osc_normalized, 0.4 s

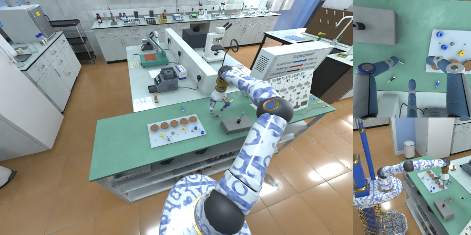R 600 -169 150, 0 -1 -100, 30 96 -1, 68, tips 0 -42 146, 36 21 146, -36 21 147. Base. Camera 19 143 732, 67 -7 -74, -10 -99 0

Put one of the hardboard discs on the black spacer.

[0.161, 0.535, -0.212, -0.002, -0.007, 0.049, 0.05, 0.000, 0.000, 0.000, 0.000, 0.000, 0.000, 0.000, 0.000, 0.000, 0.000, 0.000, 0.000]
